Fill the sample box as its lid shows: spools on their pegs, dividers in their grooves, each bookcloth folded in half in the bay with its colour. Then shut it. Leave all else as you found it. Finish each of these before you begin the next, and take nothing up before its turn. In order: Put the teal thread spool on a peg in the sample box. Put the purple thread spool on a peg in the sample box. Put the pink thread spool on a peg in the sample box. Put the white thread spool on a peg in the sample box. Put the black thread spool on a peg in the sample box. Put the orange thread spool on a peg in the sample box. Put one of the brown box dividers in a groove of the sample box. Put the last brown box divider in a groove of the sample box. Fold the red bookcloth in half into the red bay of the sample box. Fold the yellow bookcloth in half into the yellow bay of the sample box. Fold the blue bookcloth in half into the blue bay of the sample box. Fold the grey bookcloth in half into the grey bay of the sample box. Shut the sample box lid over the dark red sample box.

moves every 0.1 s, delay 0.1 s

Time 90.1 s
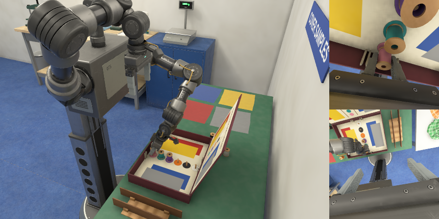C534 R481601437500600500463500407110e442537387 L485732488459590512472500404031e539629521

L500506500
L500505500
hold
L500500500
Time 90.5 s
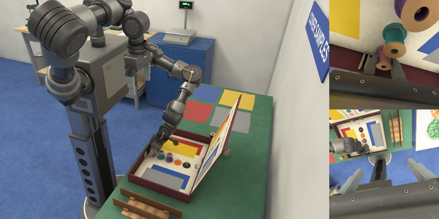C534 R481601437500600500463500407110e442537387 L485733488459590512472500404031e538630520

hold
hold
hold
hold
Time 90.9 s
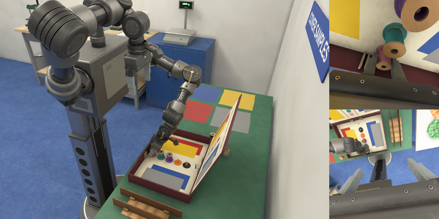C534 R481601437500600500463500407110e442537387 L485733488459590512472500404031e538630520

hold
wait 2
L500500500500500500507
hold
L500500500500500500510
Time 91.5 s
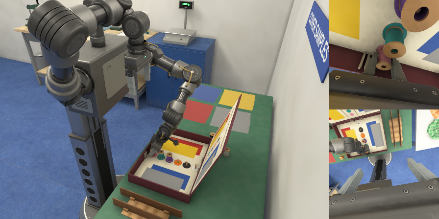C534 R481601437500600500463500407110e442537387 L485733488459590512472500404031e538630520

L500500500500500500505
L500497501
L499493501
L500487500500500500503
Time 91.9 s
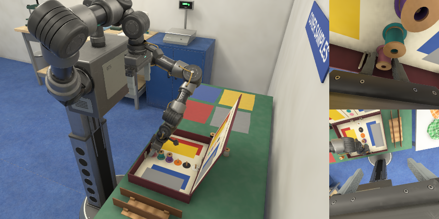C534 R481601437500600500463500407110e442537387 L485733488459590512472500404036e538630521

L500481500
L500477500
L499476500
L500480500500500500500
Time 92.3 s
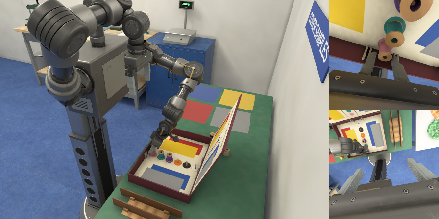C534 R481601437500600500463500407110e442537387 L485726488459590512472500404039e540625521

L500485500
L500491501
hold
L500499500
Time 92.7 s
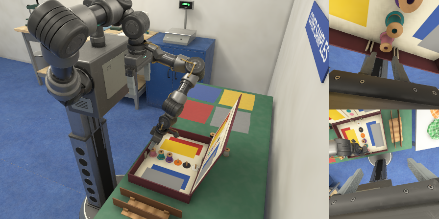C534 R481601437500600500463500407110e442537387 L485720489459591512472500404039e541621522

hold
hold
L502499501499501499500
L506497503498502499500
L512493506496504498500
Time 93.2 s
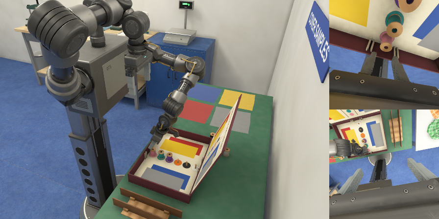C534 R481601437500600500463500407110e442537387 L485719489460591512471499404039e541620522

L517490509494506496500
L523488512491509495500
L528487513490510494500e512476525
L531487515489511494500e512475527
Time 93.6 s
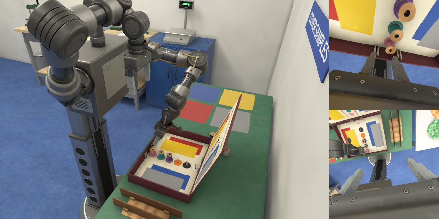C534 R481601437500600500463500407110e442537387 L493715492466594506462492408039e545615528

L534489516489511493500e512479532
L536492516489512493500e512489539
Re500500500 L539495516489512493500e511498547
L539497516489512494500e509501548
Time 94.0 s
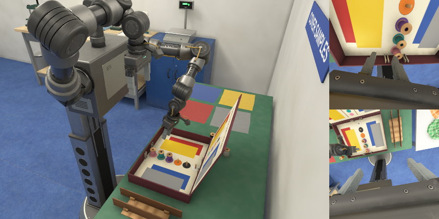C534 R481601437500600500463500407110e442537387 L506711499475597496447483417039e549607541

L540499516489511494500e507498547
L540499516488511493500e504499548
L540499516488512493500e501506553
Re501500500 L539498516488512493500e499506552
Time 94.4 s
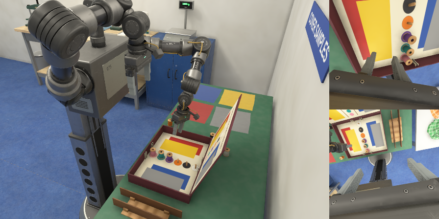C534 R481601437500600500463500407110e442537387 L522711505482597484433476430039e552607560

L538498517489512493500e496504547
L539498516489511493500e494500544
L539498515489511493500e492500542
L539498515488512493500e492499537
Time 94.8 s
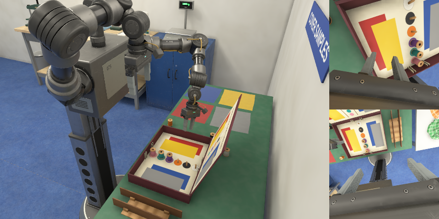C534 R481601437500600500463500407110e442537387 L538710512488595472420474446039e551608580

L538498516488512493500e491501535
L539498516488512493500
L538497515489512493500
L538499513489512493500e491511523
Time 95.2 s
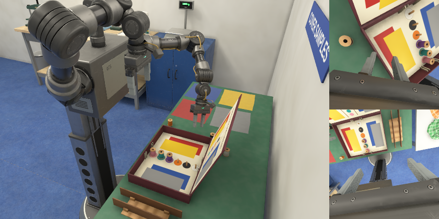C534 R481601437500600500463500407110e442537387 L553709518491590458410474464039e547609594

L537501510488511493500e491515520
L536503506488511493500
L534504501489512493500
L533507496489512493500
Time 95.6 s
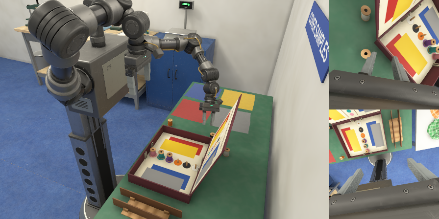C534 R481600437500600500463500407110e442537387 L568710522491584446404479483039e544613601

L531509493489511493500
L531510491488511493500
L531510491488512493500
L530510491489511493500
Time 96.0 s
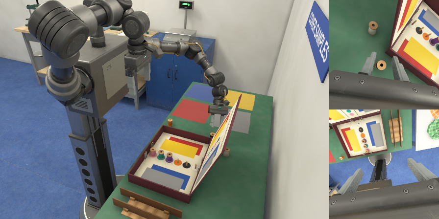C534 R481601437500600500463500407110e442537387 L581713519489575435401487502039e545620596

L529511490490510493503
L525512488491509494500
L519512485492507495503
L512512482495505497500
